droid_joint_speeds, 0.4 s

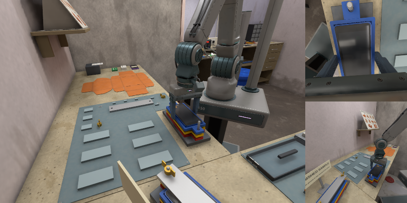R joints 12 11 -4 131 1 38 117, 400 -95 55, 0 0 -100, 72 -69 0, 84. Torso joints 419. Base. Camera 879 37 371, -77 -43 -47, -47 88 -4

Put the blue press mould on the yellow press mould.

[0.00, 0.01, 0.00, -0.02, 0.00, 0.03, 0.00, 0.15, 0.000, 0.000, 0.000, 0.000]
